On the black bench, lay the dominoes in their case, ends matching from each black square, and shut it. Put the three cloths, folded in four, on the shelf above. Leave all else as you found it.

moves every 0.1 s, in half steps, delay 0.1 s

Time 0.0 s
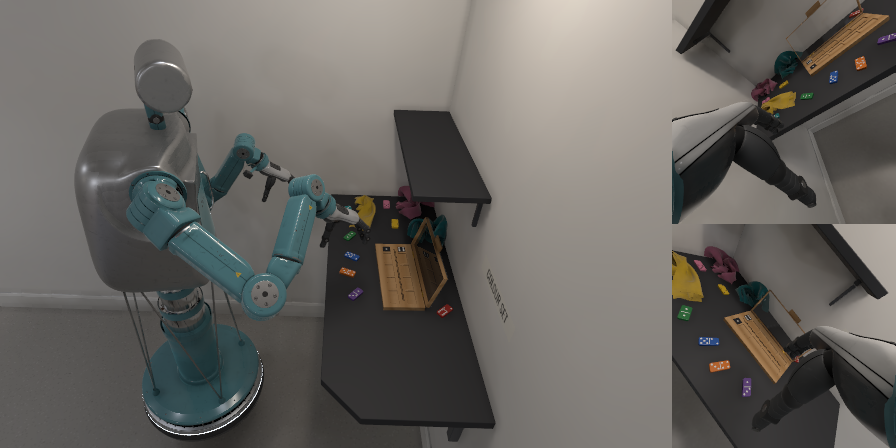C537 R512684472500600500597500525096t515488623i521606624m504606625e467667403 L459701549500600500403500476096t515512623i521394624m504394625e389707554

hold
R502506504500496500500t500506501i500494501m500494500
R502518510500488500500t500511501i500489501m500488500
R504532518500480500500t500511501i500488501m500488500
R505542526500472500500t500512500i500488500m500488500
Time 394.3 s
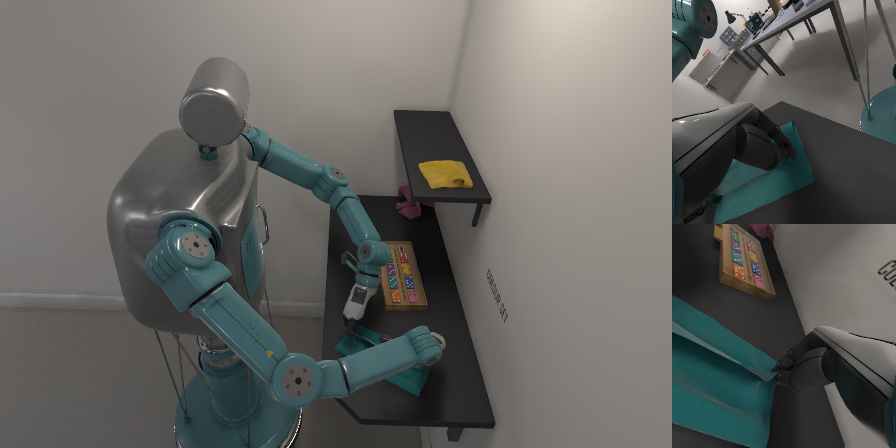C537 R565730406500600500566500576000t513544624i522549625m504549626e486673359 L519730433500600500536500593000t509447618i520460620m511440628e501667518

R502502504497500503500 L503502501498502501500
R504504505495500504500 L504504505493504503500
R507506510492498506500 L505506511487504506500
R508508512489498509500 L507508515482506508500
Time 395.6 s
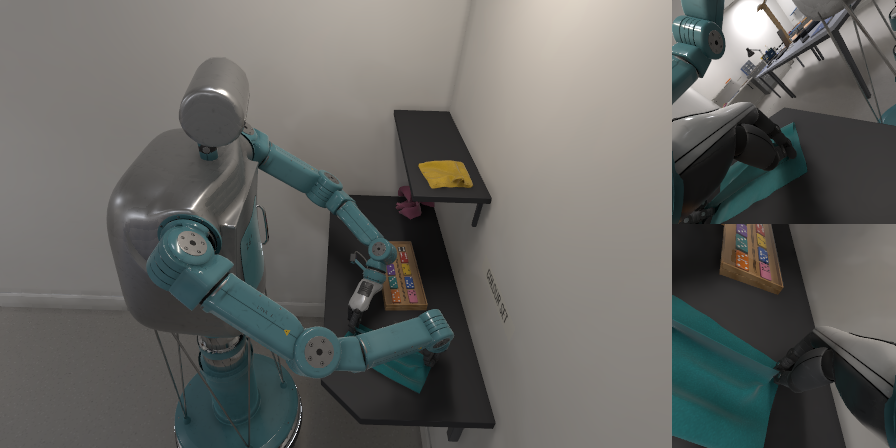C537 R568733410489599487563517576000t513545624i522549625m504549626e495669371 L521732437491597480541522588000t509447618i520460619m511440628e497674521

Rt505526486i497482491m501492494 Lt509488494i500503498m494515492
Rt503502497i499501498m500507498 L500500500500500500500t507509503i501486504m494504495
Rt502485501i500515500m500514500 Lt507524507i501475506m495495497
Rt502481502i500518501m500516500 Lt509529507i501474505m498494497
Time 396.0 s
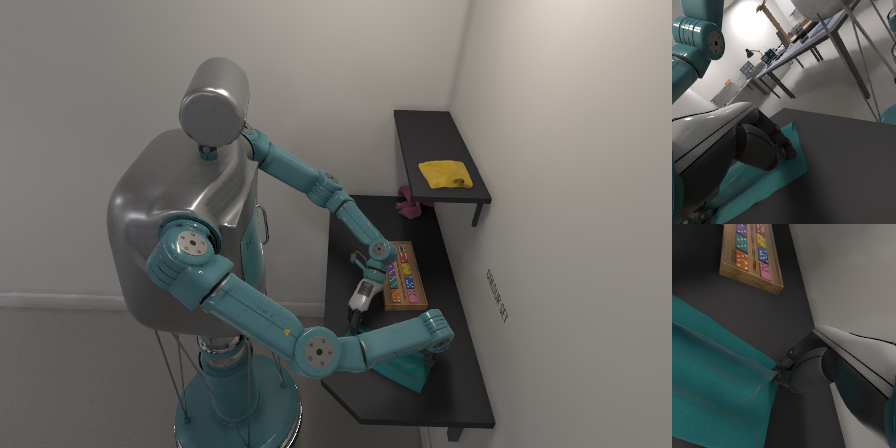C537 R568733410489599487563517576000t513545623i522550625m504551626e495669371 L521732437490597480542522588000t507446617i520459620m506439628e497673521

Rt503479502i499517500m501513500 Lt509529506i501476504m498493499
Rt501491501i499507500m500506500 Lt503512502i500491501m499496500
Rt500498500i500501500m500501500 Lt500502500i500499500
Ri500498500 Lt498496500
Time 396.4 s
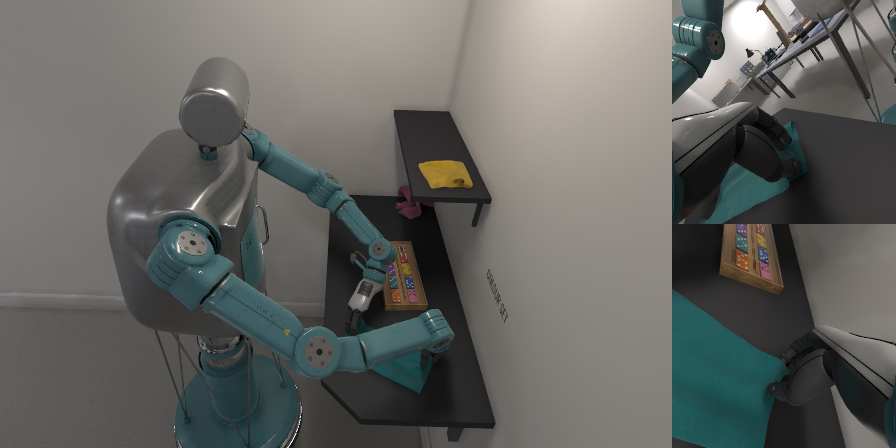C537 R568733410489599487563517576028t516525624i521568625m504567625e495669371 L521732437490597480542522588030t517477625i521430626m504433625e497674521

Rt500502500 Li500503500
R503498501t500501500 L499498503m500501500
L500498504
R503498503 L501498506
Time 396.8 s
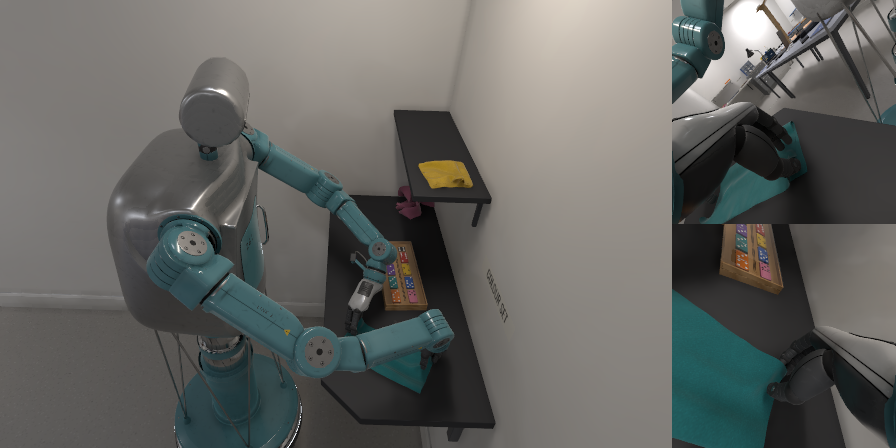C537 R568733410489599487563517576025t515527625i521566625m504567625e495669371 L520732437490597480542522588025t515473625i521433626m504433625e497673521

R506498504 L502498505
R507496506 L502496505
R506498508 L504496509
R507498510 L503498512
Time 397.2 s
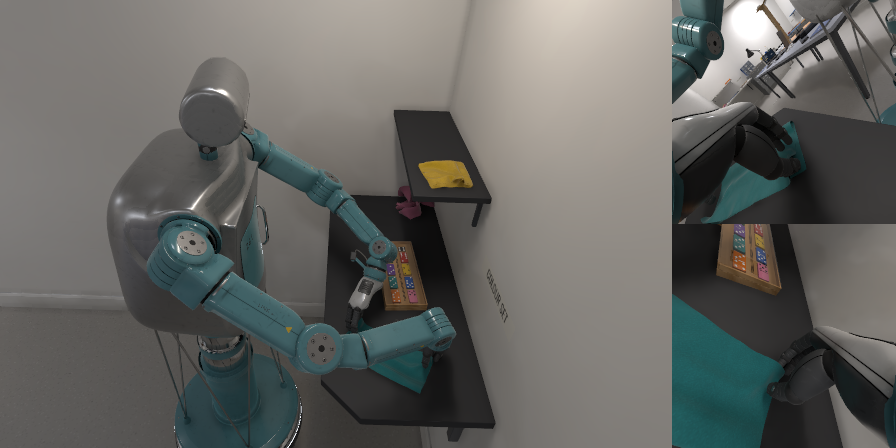C537 R569732411489599487563517576025t515527625i521566625m504567625e496668372 L521732439491597480542522588024t515473625i521434626m504434625e497673522

R510498513 L507500515
R510500513 L507500516
R511500515 L508500518
R511498515 L507498516
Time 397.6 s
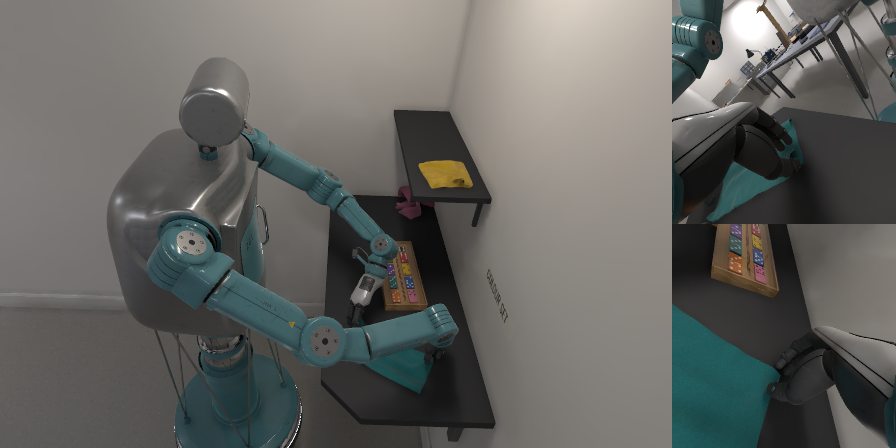C537 R571732413489599487563517576025t515527625i521566625m504567625e497667376 L522732442491597480542522588024t515473625i521434626m504434625e496673524

R511494515 L508496514e507490510
R509492511 L508492512e507490510
R507486510 L507486510
R504480509 L506478508
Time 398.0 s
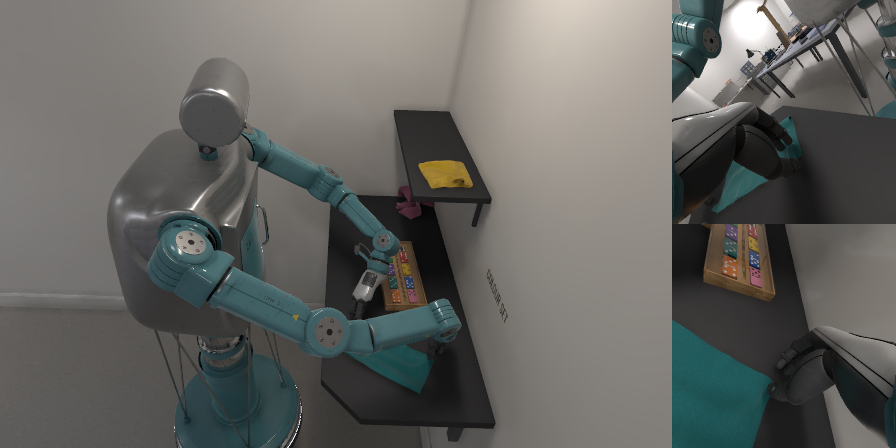C537 R573731416489599487563517576025t515527625i521566625m504567625e499665380 L524731445491597480542522588024t515473625i521434626m504434625e497672526

R503474507 L503474507
R503472503 L502472504
R503480501 L501482502
hold
